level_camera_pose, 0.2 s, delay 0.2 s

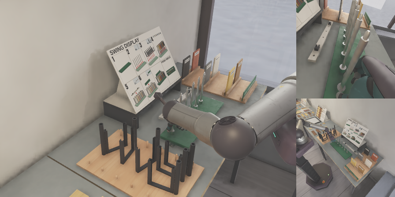R 119 730 938, -25 92 29, 75 -1 66, 21, tips 15 22 124, 15 72 125, 7 43 74, -10 41 66, -21 39 59. Base. Camera 773, 1 53 85, 100 -1 0
R530683485475592529575499566021t500500500i500500500m500500500r500500500l500500500 B500500500

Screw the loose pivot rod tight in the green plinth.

R530687484475592529575500566021i500501500l501499499
